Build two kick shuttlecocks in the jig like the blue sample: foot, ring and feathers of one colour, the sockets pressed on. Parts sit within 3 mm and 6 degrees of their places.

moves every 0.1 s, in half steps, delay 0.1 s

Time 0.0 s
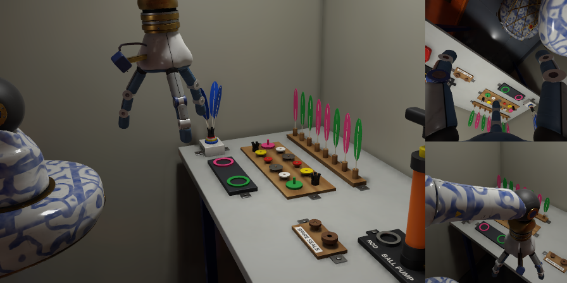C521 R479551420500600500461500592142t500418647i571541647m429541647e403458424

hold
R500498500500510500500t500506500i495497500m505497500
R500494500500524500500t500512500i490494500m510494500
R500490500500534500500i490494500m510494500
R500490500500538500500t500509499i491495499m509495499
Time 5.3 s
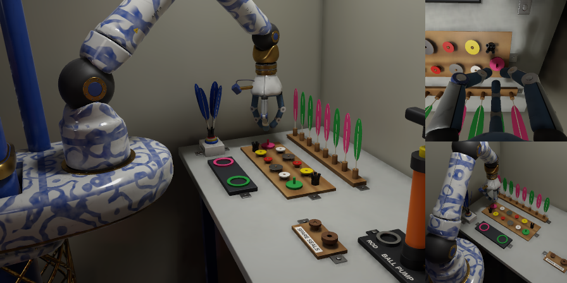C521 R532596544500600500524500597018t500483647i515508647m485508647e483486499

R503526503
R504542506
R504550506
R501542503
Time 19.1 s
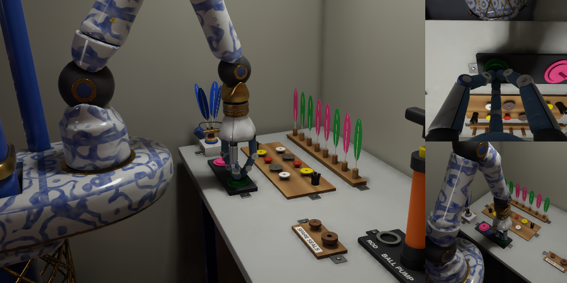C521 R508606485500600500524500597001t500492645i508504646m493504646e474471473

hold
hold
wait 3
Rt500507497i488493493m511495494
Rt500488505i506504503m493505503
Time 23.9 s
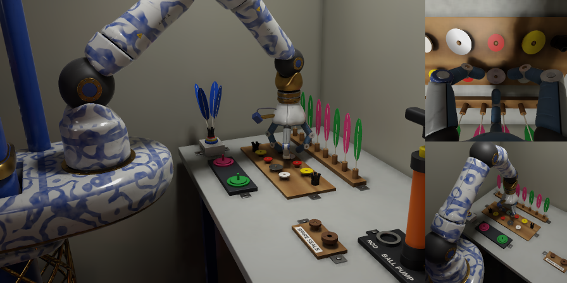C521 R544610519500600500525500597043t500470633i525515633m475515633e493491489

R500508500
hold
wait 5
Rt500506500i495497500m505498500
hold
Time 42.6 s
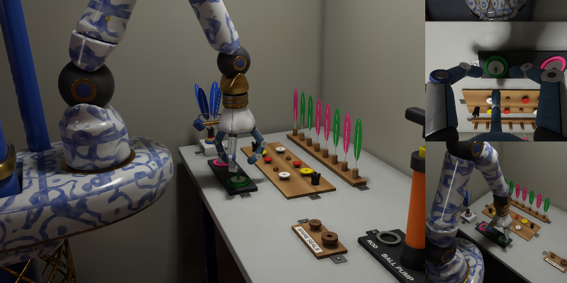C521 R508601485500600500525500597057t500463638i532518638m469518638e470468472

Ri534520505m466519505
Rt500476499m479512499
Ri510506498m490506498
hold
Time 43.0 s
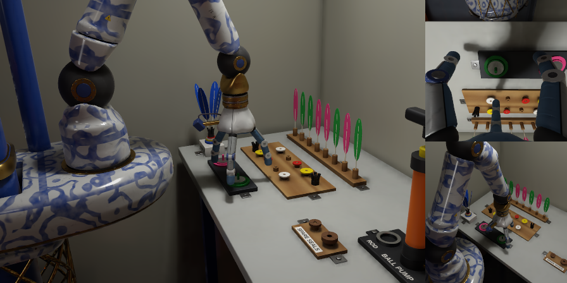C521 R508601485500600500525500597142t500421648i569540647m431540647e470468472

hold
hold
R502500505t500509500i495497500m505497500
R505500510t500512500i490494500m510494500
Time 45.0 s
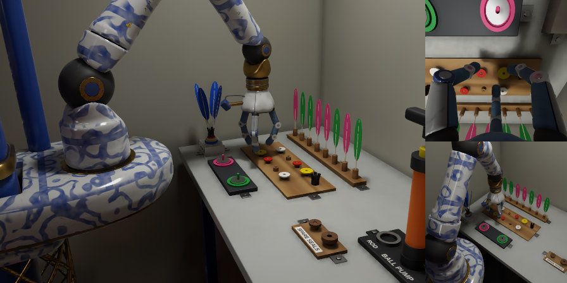C521 R525601524500600499525501597049t500462647i526515647m475514647e480479490

R509500521t500503499i495497499m505497499
R506500513t500505498i491495497m508495497
Rt500504500i499500500m501500500
Rt500505499i497498499m502499499
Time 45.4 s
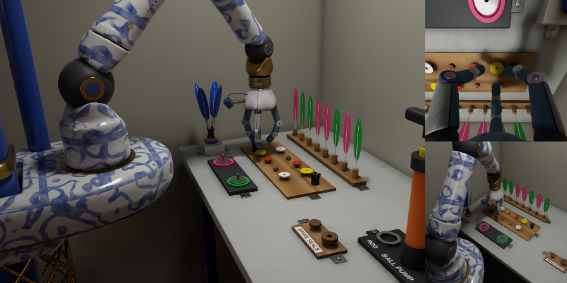C521 R526601528500600500525501597034t500470646i520511646m481511645e481481492

R500500500t500500501i504502501m496503501
Rt500501501m497502501
Rt500500501
hold
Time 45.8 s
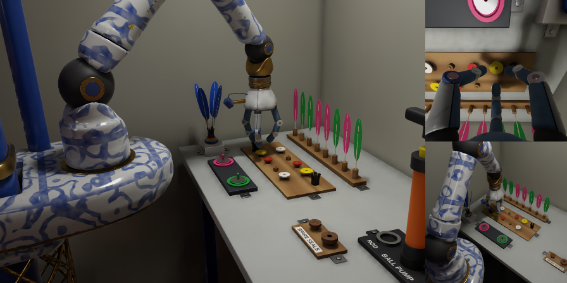C521 R526601528500600500525500597036t500473647i522513646m478513646e481481492

hold
R500508500
R500516500
R499528502
R499536502
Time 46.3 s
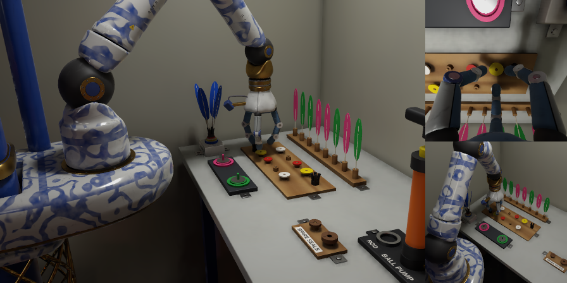C521 R526603528500600500525500597037t500473647i523513646m477513647e482482493

R500532500
R501522498
R501510498
R500504500
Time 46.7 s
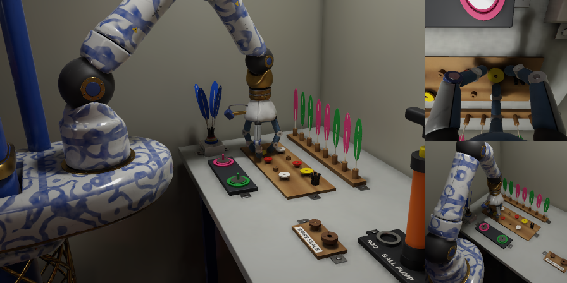C521 R526609528500600500525500597037t500473647i523513646m477513647e485485495

hold
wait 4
Rt500506500i496498501m504497500
hold
Rt500506500i496498500m504497500
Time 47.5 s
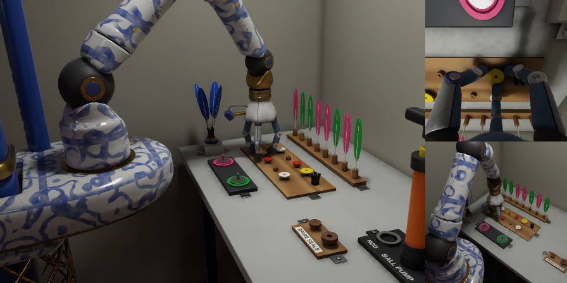C521 R526610528500600500525500597033t500476647i522513647m478512647e485485495

Rt500506500i495497500m505498500
Rt500502499i498499499m501500500
Rt500504498i495497498m504498498
hold
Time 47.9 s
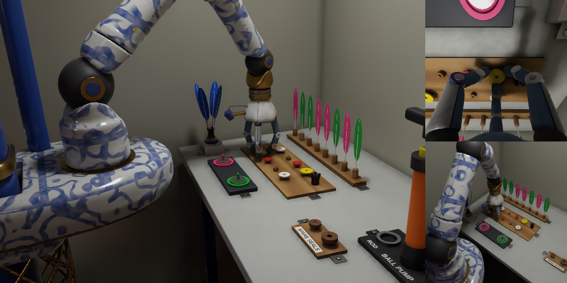C521 R526610528500600500525500597028t500479648i520512648m481511647e485485495

R500498500
R500494500
R500490500
R498480499
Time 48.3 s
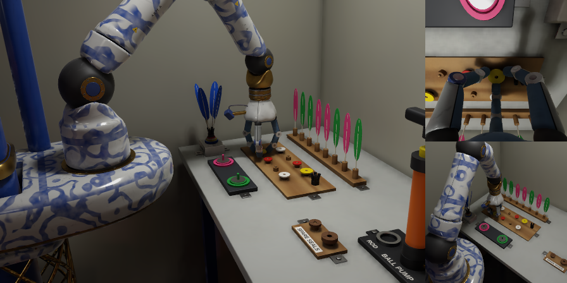C521 R526609528500600500525500597027t500479647i519512647m481511646e485485495

R496462499
R475456488
R440470473
R416488462
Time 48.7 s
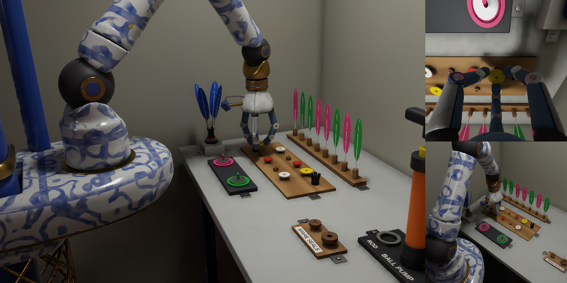C521 R523602527500600500525500597027t500479647i519512647m481511646e481480492

R409498459
R425502467
R450502479499498502500
R473502488
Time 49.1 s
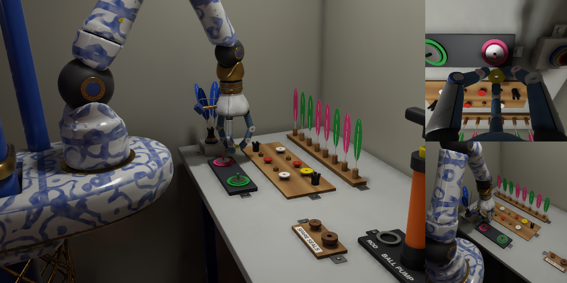C521 R506601519501600500525500597027t500479647i519512647m481511646e471472488

R488500493
hold
hold
hold
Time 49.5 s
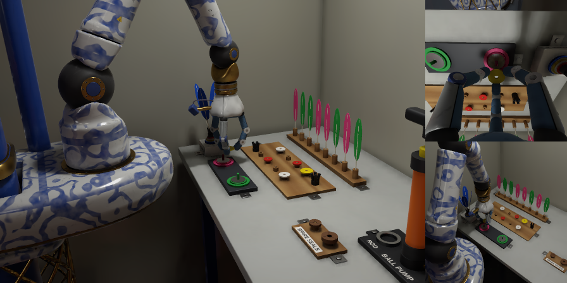C521 R504602518500600500524500597027t500479647i519512647m481511646e470471488

hold
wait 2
R486504497
R477510493
R479512494
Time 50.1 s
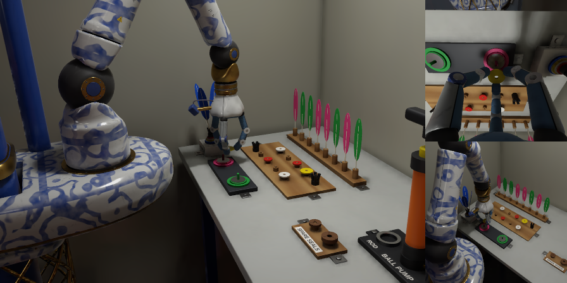C521 R503602518500600500524500597027t500479647i519512647m481511646e470471488

R487510495
R494508498
R498508499
R500508500
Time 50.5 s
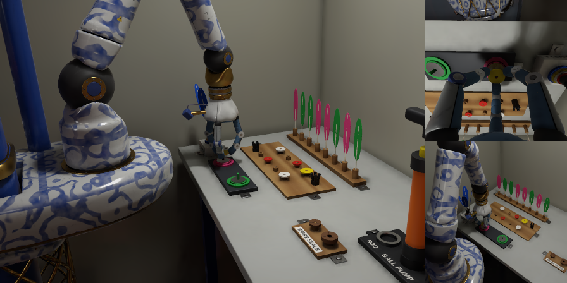C521 R500604517500600500524500597027t500479647i519512647m481511646e470471488

R501506498
hold
R500502500
hold
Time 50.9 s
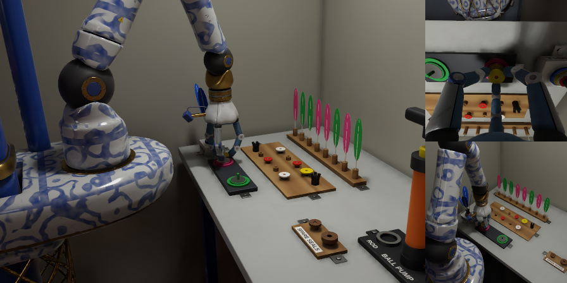C521 R500605516500600500524500597027t500479647i519512647m481511646e470472489

R500500500
hold
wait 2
R500504500
R500508500i496496498m503498499
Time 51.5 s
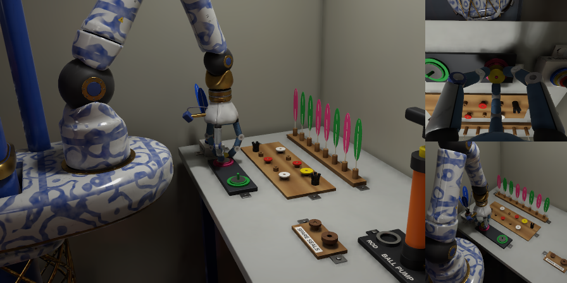C521 R500606517500600500524500597027t500479647i519512647m481511646e471472489

R500510500
R500510500
hold
hold
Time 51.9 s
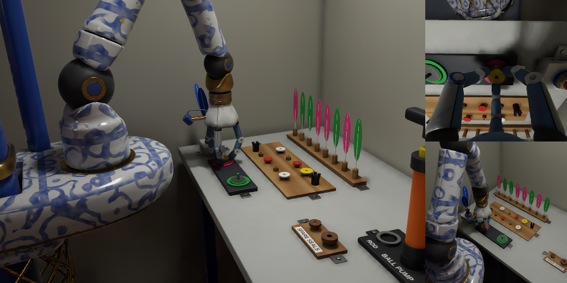C521 R500608516500600500524500597027t500479647i519511647m481511647e472473490

hold
Rt500503499i497497498m502498499
Rt500501500i499499500m501499500
Rt500499500i501500500m499500500
Rt500499500i501501500m499501500
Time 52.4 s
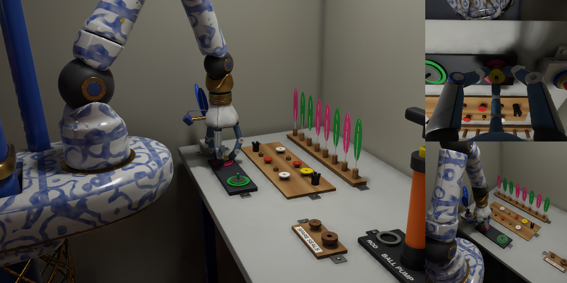C521 R500608517500600500524500597028t500478647i520511647m481511647e472473490

Rt500498500i502501500m498501500
Rt500497500i502501500m498502500
Rt500496500i503502500m497502500
hold
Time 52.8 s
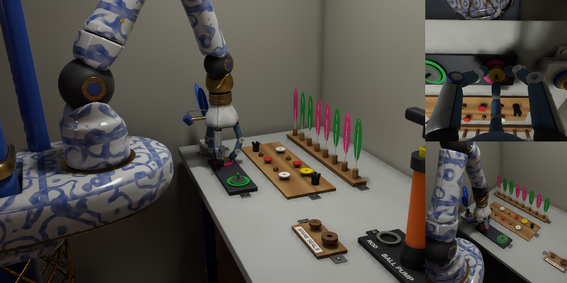C521 R500608517500600500524500597033t500476647i522513647m479512647e472473490

Ri501501500
hold
R500498500
R500486500t500500499i500500499
R503474497
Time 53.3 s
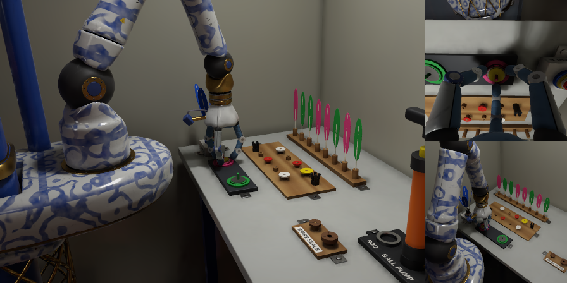C521 R500607517500600500524500597037t500473647i523514647m477513647e472473490

R525466486
R552468475
R578480463
R595494457
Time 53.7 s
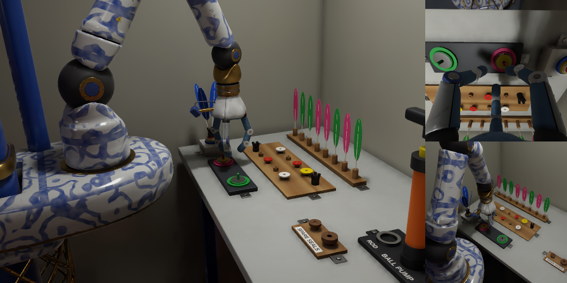C521 R507601513500600500524500597037t500473646i523514646m477513647e470471486

R604500452
R604500452
R602500451
R601500453
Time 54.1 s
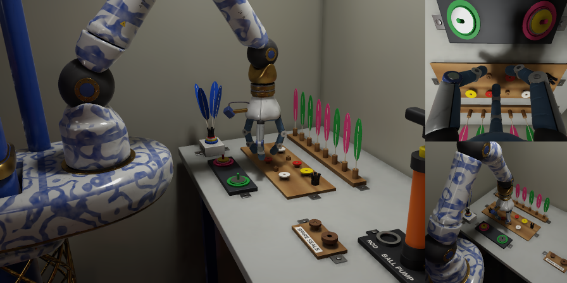C521 R528601504499600500524500597037t500473646i523514646m477513647e480476480

R599500454
R588500459
R563500470
R536500484
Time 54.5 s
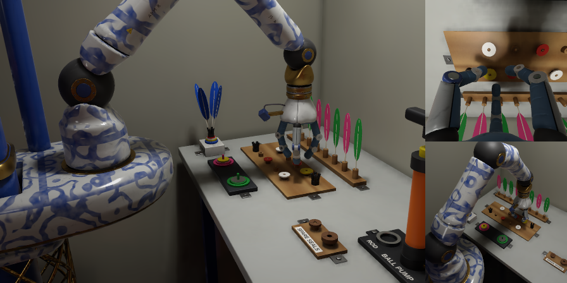C521 R548601495499600500524500597037t500473646i523514646m477513647e490483475

R517500494
R508500497
hold
hold
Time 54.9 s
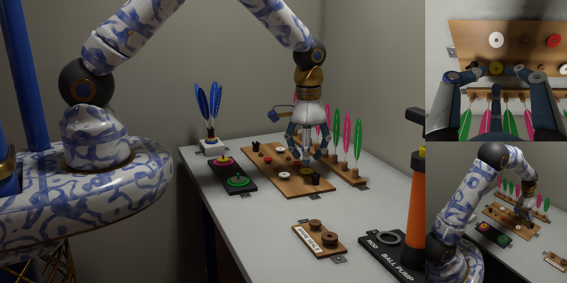C521 R552601493499600500524500597037t500473646i523514646m477513647e493486474

hold
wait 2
R500508500
R500518500
R500530500e511514511
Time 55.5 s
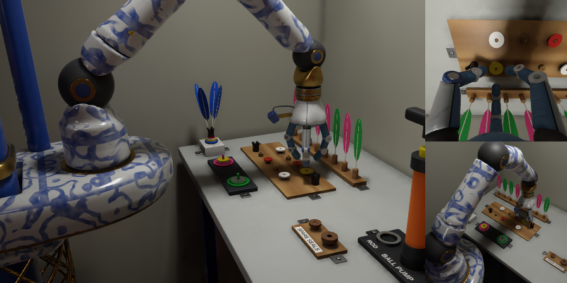C521 R552602493500600500524500597037t500473646i523514646m477513647e493486474

R500536500
R500532500
R500520500
R500512500
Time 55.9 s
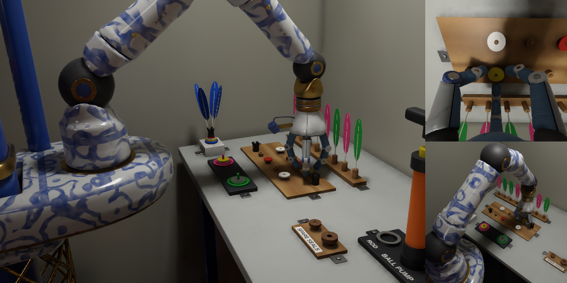C521 R552609493500600500524500597037t500473646i523514646m477513647e496489475

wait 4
R500500500
hold
hold
Rt500504500i496498500m505497500
hold
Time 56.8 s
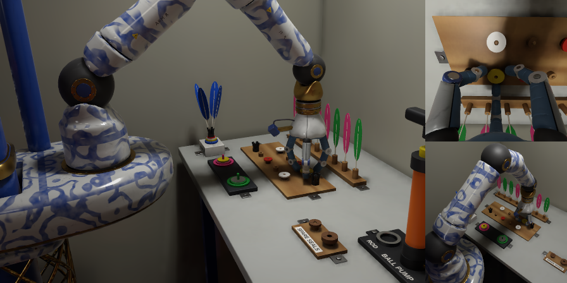C521 R552610493500600500524500597037t500473646i523514646m477513647e496490476

Rt500504500i496498500
Rt500504500i496498500m505497499
Rt500504500i496497500m505497499
Rt500501499i498498499m503498498
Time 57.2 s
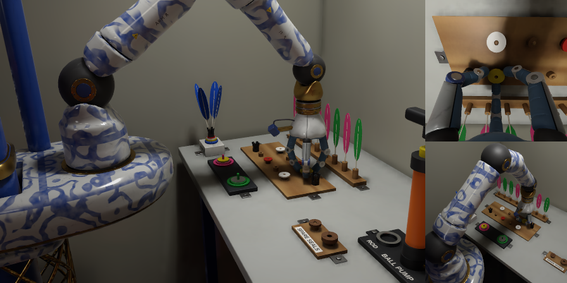C521 R552610493500600500524500597029t500477647i520512647m481511647e496490476

Rt500502499i497498498m504498498
Rm503498498
hold
R500498500
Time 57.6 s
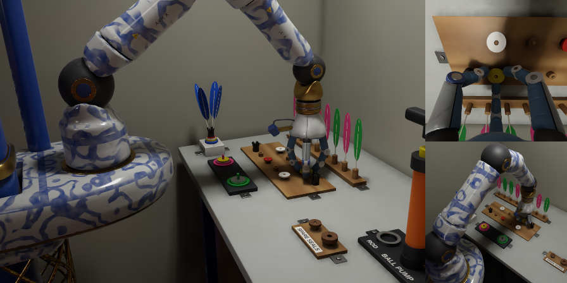C521 R552610493500600500524500597027t500477647i520511646m482510646e496490476

R500494500
R500492500
R500486500
R500474500
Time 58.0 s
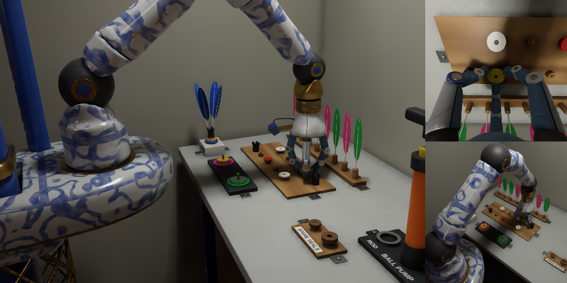C521 R552609493500600500524500597027t500477647i520511646m482510646e496489476

R485464499
R458462493
R432472487
R412488484
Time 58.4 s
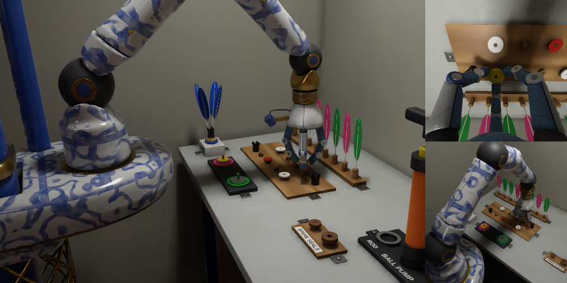C521 R548602493500600500524500597027t500477647i520511646m482510646e491484475

R401498484
R398502483
R403502485
R413502486
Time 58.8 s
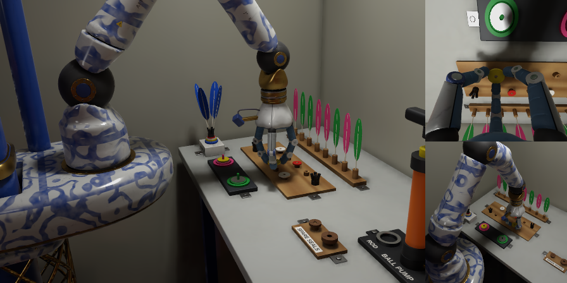C521 R528601489501600500524500597027t500477647i520511646m482510646e480474473

R431500489
R454500491
R476500495t500503499m502499500
R490500498
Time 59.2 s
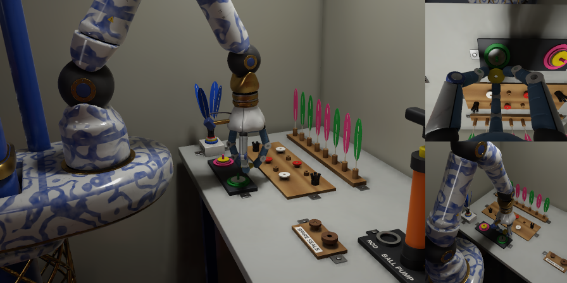C521 R514601486500600500524500597027t500477647i520511646m482510646e473470472

hold
hold
hold
hold
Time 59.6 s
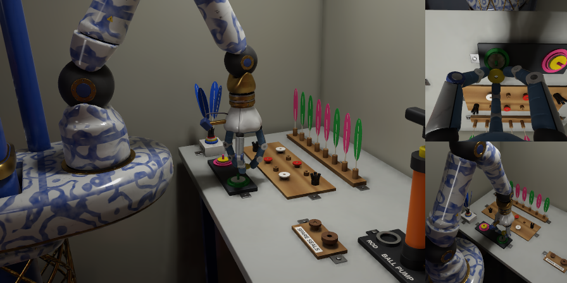C521 R512601486500600500524500597028t500478647i519512646m482510647e472469472

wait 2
R489506496
R481510495
R481512495
R488510498
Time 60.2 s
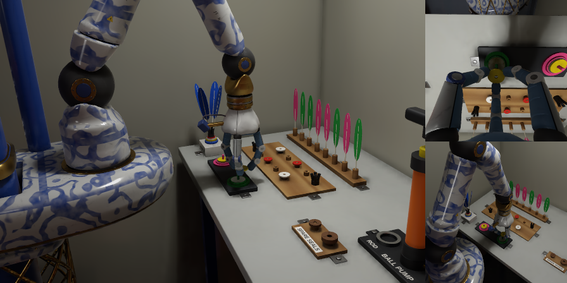C521 R510603485500600500524500597028t500478647i519512646m482510647e472469472

R494510500
R498508499
R500506500
R500504500
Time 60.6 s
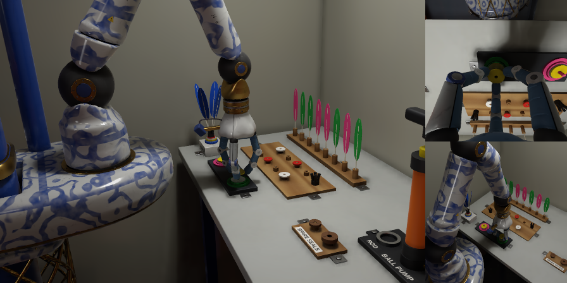C521 R509605485500600500524500597028t500478647i519512646m482510647e473470472

R500504500
hold
R500502500
hold
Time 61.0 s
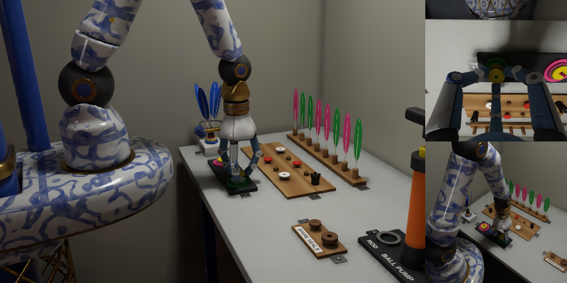C521 R509606485500600500524500597028t500478647i519512646m482510647e474470472

hold
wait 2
R500504500
R500508500
R500510500
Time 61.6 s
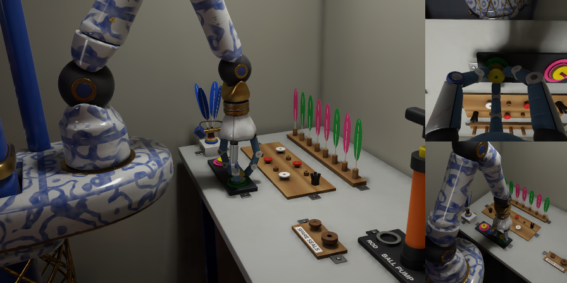C521 R509606485500600500524500597028t500478647i519512646m482510647e475471473

R500510500i498498499m503498498
hold
hold
hold
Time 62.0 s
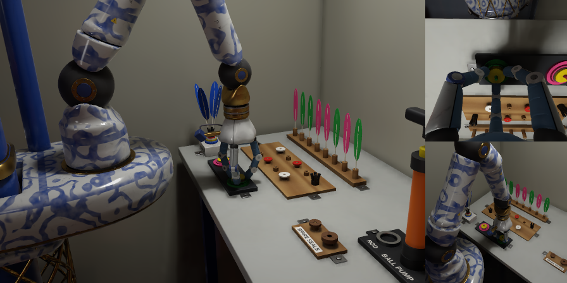C521 R509608485500600500524500597027t500478647i520511646m482510647e476472473

Rt500502499i498499499m502499499
Rt500501500i499500500m501500500
Rt500499500i501500500m499500500
Rt500498500i501501500m499501500
Rt500498500i502501500m498501500
Rt500497500i502501500m498501500
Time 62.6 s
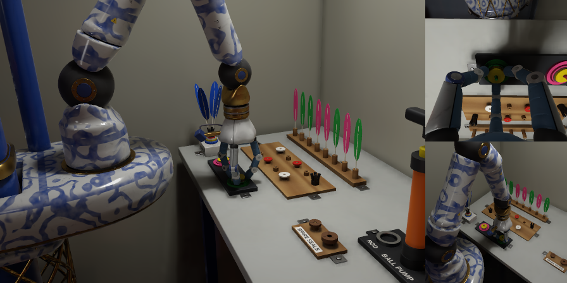C521 R509608485500600500524500597030t500476647i521512646m481511647e476472473

Rm496502500
hold
R500498500
R500486500
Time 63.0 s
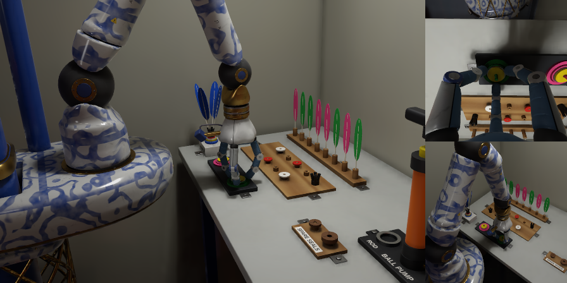C521 R509608485500600500524500597036t500474647i522513646m478513646e476472473

R503474503
R515466523
R534468547
R550480572
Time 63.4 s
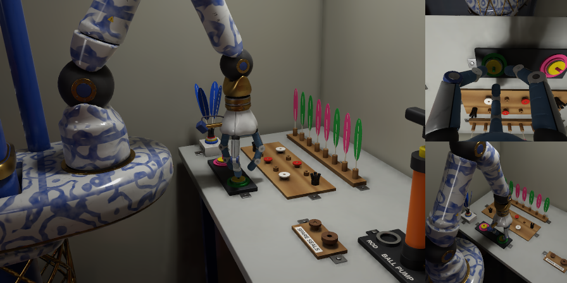C521 R511602488500600500524500597036t500474647i523513646m477513647e473470473

R560494585
R565500593
R567500594
R565500593
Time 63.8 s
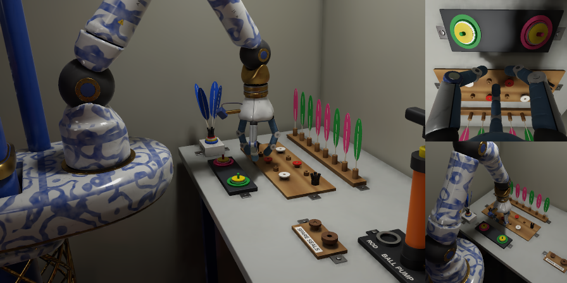C521 R523601506499600499524501597036t500474647i523513646m477513647e478474480

R564500591
R561500587
R556500579
R540500558
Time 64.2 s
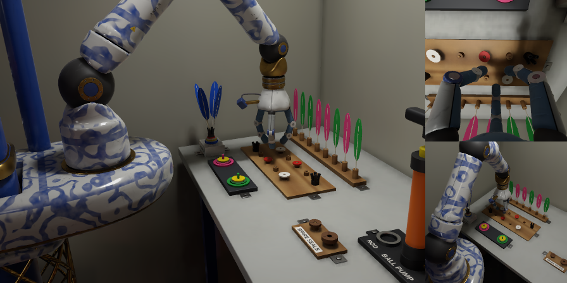C521 R536601525499600499524501597036t500474647i523513646m477513647e486483490

R523500534
R511500515
R506500507501502498500
hold
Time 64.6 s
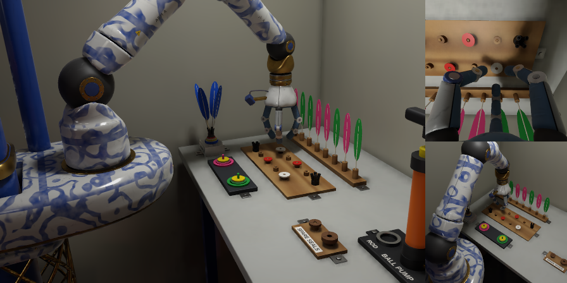C521 R541601532499600499524501597036t500474647i523513646m477513647e489488494

hold
hold
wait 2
R498508499t500502499i498499499m502499499
R498518499t500503499i497498499m504498499
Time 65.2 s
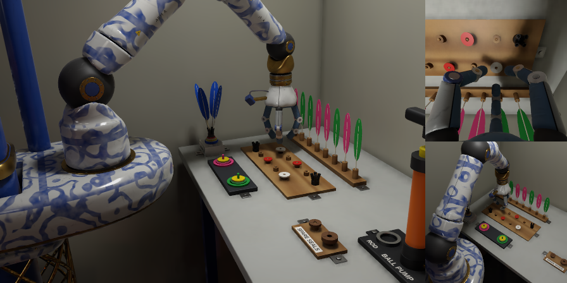C521 R541601532500600500525500597036t500474647i523513646m477513647e489488494

R500530500t500501500i499499500m501499500
R501536498t500502499i498499499m502499499
R501530498t500502500i498499500m502499500
R500522500t500501500i499500500m501499500
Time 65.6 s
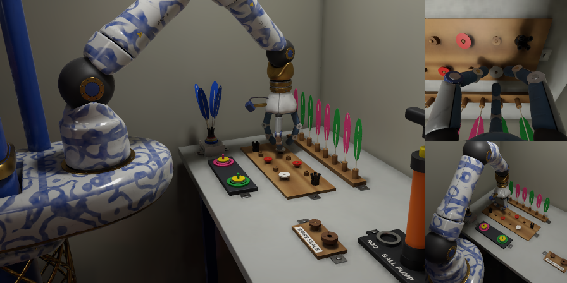C521 R541607532500600499525501597032t500475646i521512646m479512646e491491496

R500510500t500501500i498499500m502499500
R500506500t500498501i502501501m498501501
hold
R500500500
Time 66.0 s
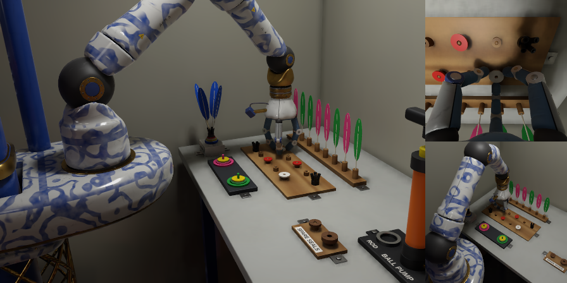C521 R541610532500600500525500597029t500477646i519511646m481511646e492493496

hold
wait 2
Rt500505500i496498500m504498500
hold
Rt500506500i496498500m505498500
